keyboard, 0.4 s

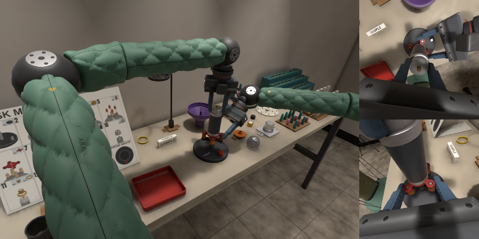R 173 496 700, -66 57 -49, -60 -1 80, 66. L 152 379 685, 0 100 0, 100 1 -6, 40. Camera 587, 2 54 84, 100 -4 0

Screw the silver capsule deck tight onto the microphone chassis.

R> x10 L> e48 l1 x6
